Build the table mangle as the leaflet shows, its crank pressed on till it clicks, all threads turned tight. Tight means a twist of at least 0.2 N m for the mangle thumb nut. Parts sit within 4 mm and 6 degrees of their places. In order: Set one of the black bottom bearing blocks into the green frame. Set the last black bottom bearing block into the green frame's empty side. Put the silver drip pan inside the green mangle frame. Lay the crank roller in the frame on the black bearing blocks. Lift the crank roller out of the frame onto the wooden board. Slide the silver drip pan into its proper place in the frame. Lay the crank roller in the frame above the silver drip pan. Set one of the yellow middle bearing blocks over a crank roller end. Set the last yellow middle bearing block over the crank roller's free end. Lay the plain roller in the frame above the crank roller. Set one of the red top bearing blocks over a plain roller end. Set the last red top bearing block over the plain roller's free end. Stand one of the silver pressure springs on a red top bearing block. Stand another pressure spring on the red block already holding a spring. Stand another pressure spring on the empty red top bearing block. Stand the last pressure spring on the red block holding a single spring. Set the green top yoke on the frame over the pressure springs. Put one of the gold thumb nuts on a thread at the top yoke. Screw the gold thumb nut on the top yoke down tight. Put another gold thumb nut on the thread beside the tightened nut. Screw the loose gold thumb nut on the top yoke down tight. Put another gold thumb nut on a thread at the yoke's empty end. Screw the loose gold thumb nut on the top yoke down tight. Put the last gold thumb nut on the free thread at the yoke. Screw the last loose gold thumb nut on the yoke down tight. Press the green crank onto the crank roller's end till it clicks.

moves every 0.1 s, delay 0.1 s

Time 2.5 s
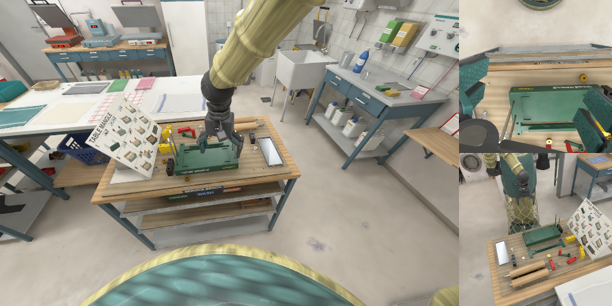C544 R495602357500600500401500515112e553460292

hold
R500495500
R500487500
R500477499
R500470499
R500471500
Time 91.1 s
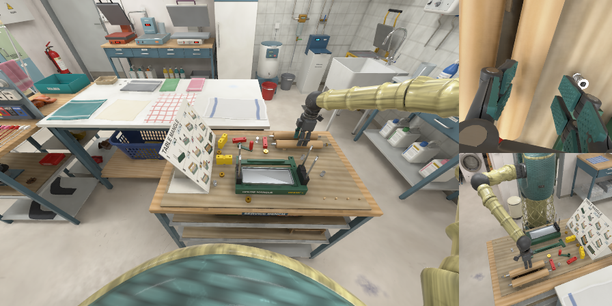C544 R597646428501600501500501400057e637536328

R468490454e509477481
R468489454
R467489454
R467489454e503479485
R467490454e503482486
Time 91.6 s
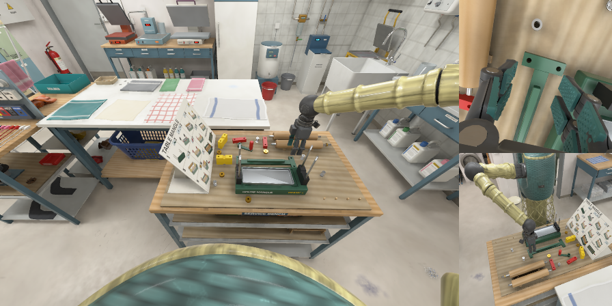C544 R581640403501600501500501400057e641522318

R467490454499499501500
R468489454
R467490454e496481489
R469495456e495485493
R473502462e494490498
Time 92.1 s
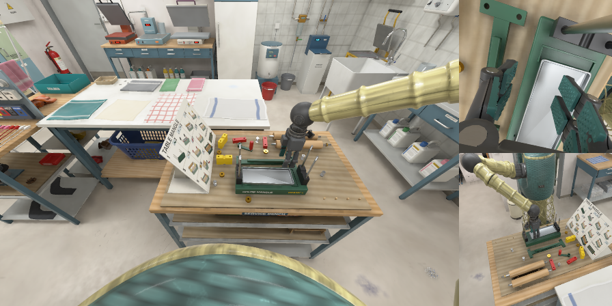C544 R564635378501600501501501400057e640511311

R483511476
R492517489
R497513497
hold
hold
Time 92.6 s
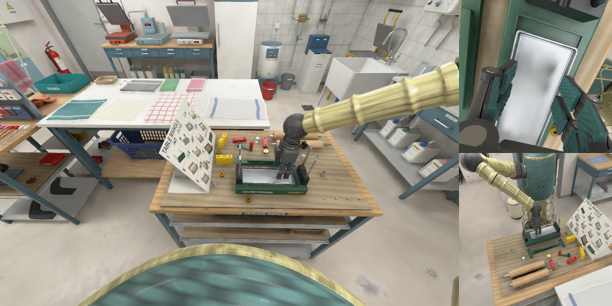C544 R558640369500600500501500400057e637509312

hold
hold
hold
R500500500500500500540
R500500499500500500540
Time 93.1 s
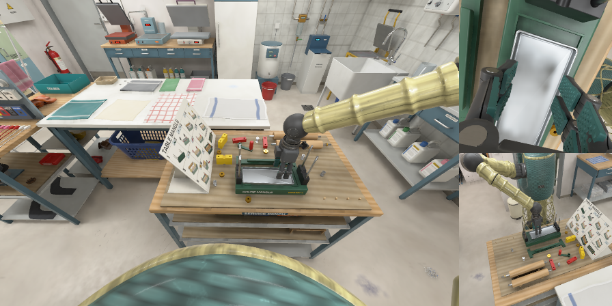C544 R558640369500600500501500400057e637510312

R500500500500500500540
R499499500500500500529
R499499500
hold
R499504500
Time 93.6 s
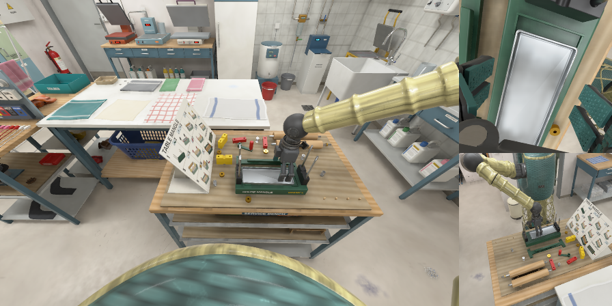C544 R558640369500600500501500400104e637509312

R498511500
R497517500
R497520500e497511511
R498519500
R499516500
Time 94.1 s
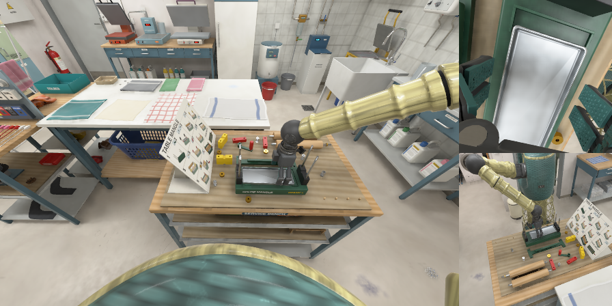C544 R557647369500600500501500400104e635512316

R500510500
R500504500
R500501500
hold
hold
R499500500500501500479
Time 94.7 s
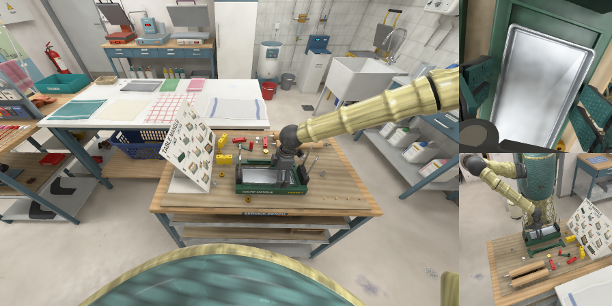C544 R557651369500600500501500400104e634515319

hold
R500500499500500500500
hold
R500500500
hold
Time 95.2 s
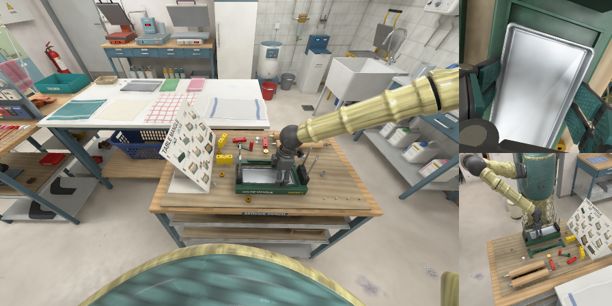C544 R557651369500600500501500400089e634515319

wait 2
R501499500
R502499500
R503499500
R504499500
R505499500
R505499500
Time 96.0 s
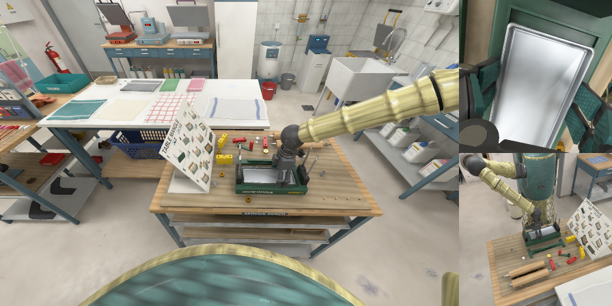C544 R559651369500600500501500400089e635515318

R504499500
R504499500
hold
R501500500500500499500
R500501500500500498500
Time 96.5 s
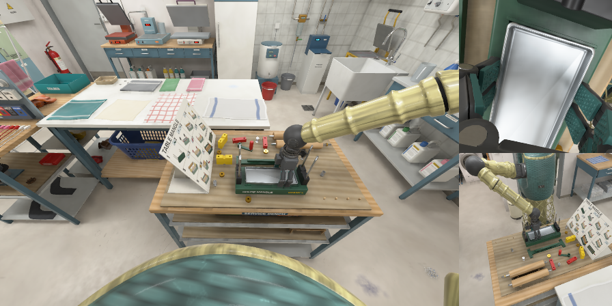C544 R561651369500600500501500400089e637515317

R499501500
R499501500
R500500499500500500500
hold
R500500500
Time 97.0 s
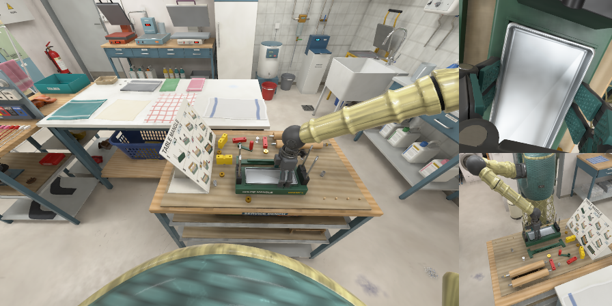C544 R561652369502600500501500400089e635514318

hold
R499500500500500500515
Re502503501
hold
R500500500
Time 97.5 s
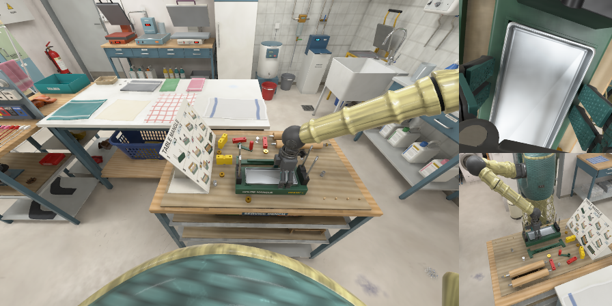C544 R561652369502600500501500400104e635515318

hold
hold
R500489500
R500477501
R502465506e506487484
R506460513e508489483
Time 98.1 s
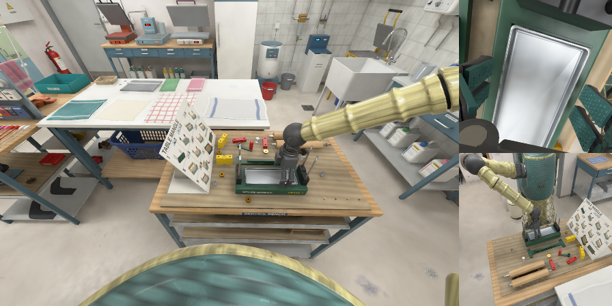C544 R561648369502600501501501400104e636512315

R513467527e507496489
R518479539e504504499
R521491546e501511507
R522497548e500515512
R524500547500500500500
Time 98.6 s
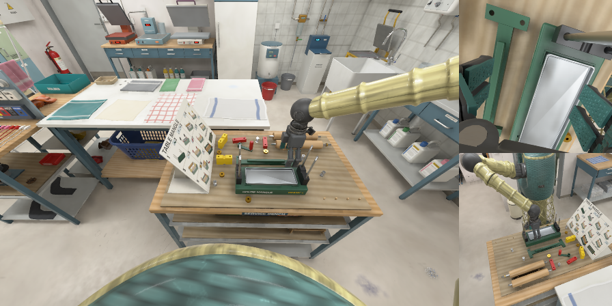C544 R568633385502600500501500400104e639511312

R527500546
R531501544
R534501541501500500500e503518509
R537500538e506520506
R540500534
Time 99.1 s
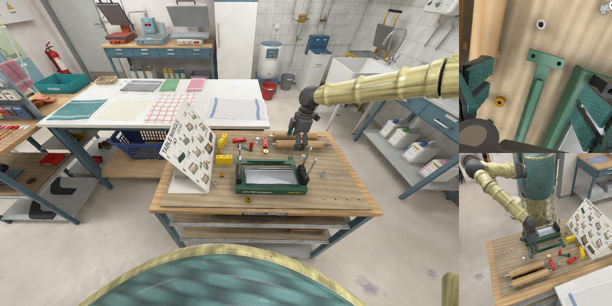C544 R583633409501600499501499400104e639520318

R543500530
R545500528501500500500
R547500526
R547501524e506518504
R542506522e504520506
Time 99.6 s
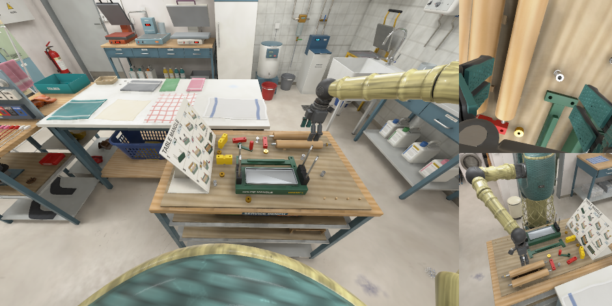C544 R606633427500600500501500400104e642529321

R535513518
R520517511
R508517505
R501511501500500500500
hold
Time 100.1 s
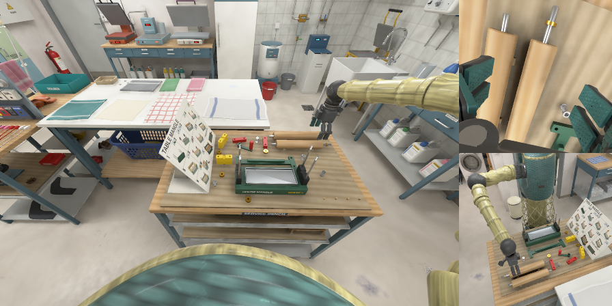C544 R621639435501600500501500400104e642538324

hold
hold
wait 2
R498500500
hold
hold
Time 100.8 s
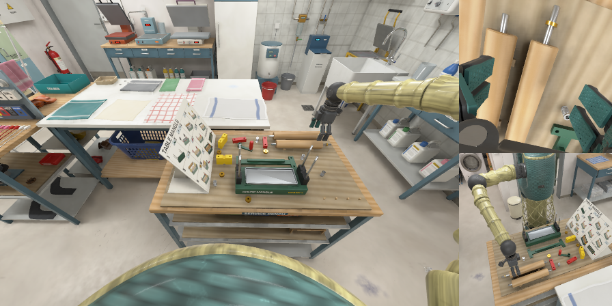C544 R621640435500600500501500400104e642539324

hold
R500499499500500500460
R500499499500500500460
R499499500500500500460
R499500500500500500467
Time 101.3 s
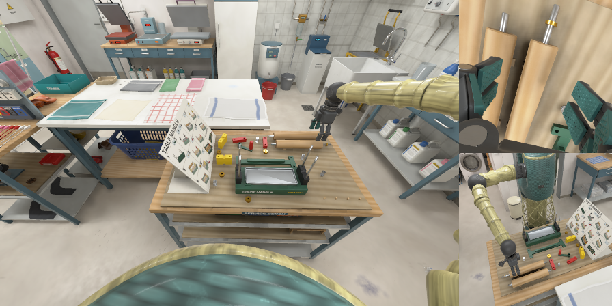C544 R621640435500600500501500400077e642538324

hold
hold
R496503500
R488510500
R480518499
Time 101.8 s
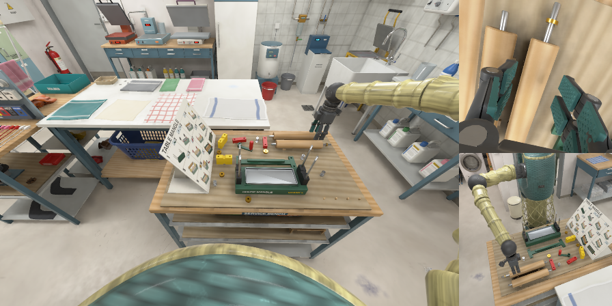C544 R619641435500600500501500400057e642539325

R475523498500500499500e494508508
R475523499
R478520500
R482517500
R482516500
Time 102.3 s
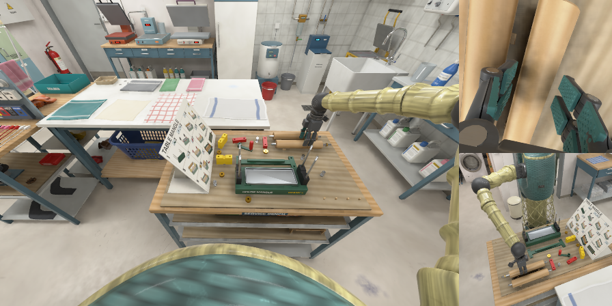C544 R608653434501600500501500400057e638542329

R483515500
R485514500
R490510499
R495504499
hold
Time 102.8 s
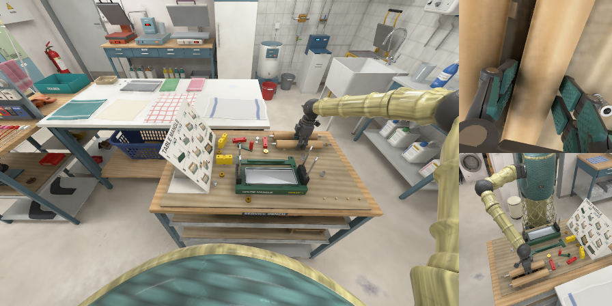C544 R601660434501600500501500400057e634545333

hold
hold
R499500500500500500473
hold
hold
hold
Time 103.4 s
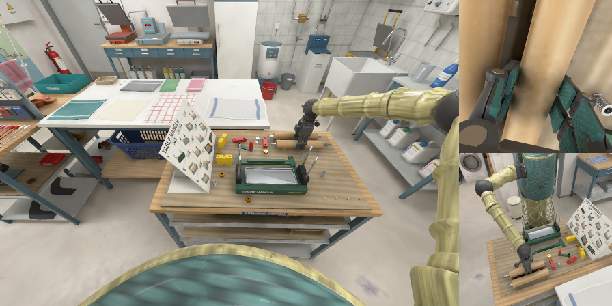C544 R600660434501600500501500400048e634545333

hold
hold
R499488500
R498475499e504488493
R494459494
R488449486
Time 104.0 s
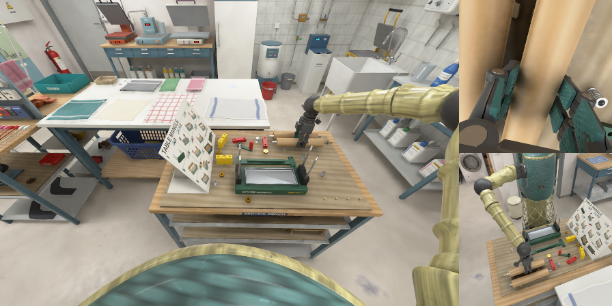C545 R600654433501600499501499400048e634543331

R479450477
R473457469e507467479
R470463465
R470464464
R469463464
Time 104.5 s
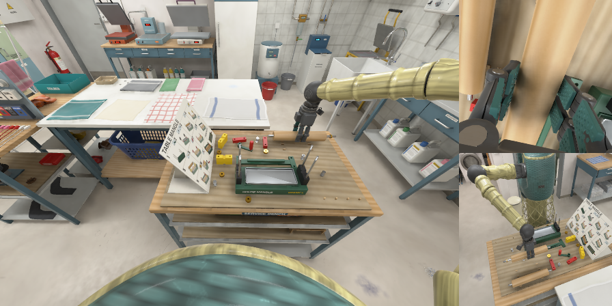C544 R588632419501600500501500400048e637525322

R469463464e503473480
R469464464
R470465464
R469464464
R468463464e499476480
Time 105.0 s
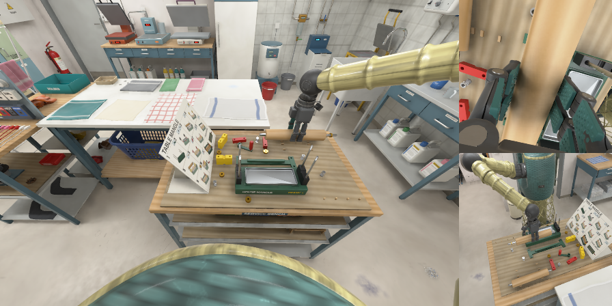C544 R573614399501600500501500400048e638510311

R468463464500499500500
R469465464
R469469463
R468475463e495482485
R470494466
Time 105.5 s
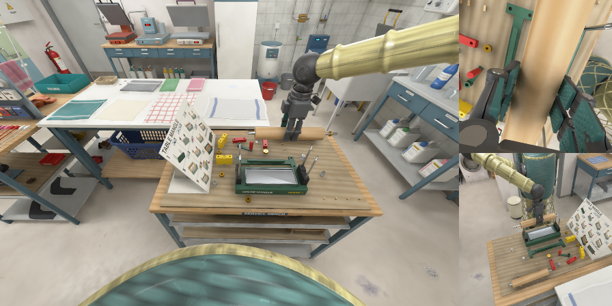C544 R557598380501600501501501400048e636496301

R475514471
R483532481
R491541490e496511517
R497544497
R499544499
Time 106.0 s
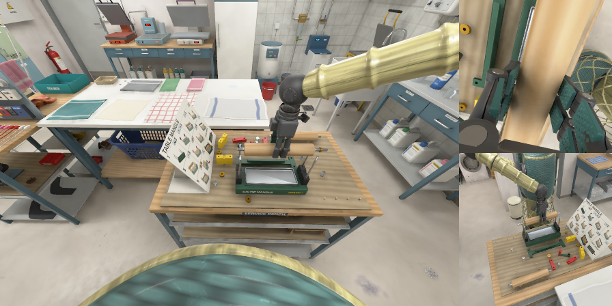C544 R548611369501600500501500400048e633495303

R499543500e495516521
R499542499
R500534499
R500524500
R499510500
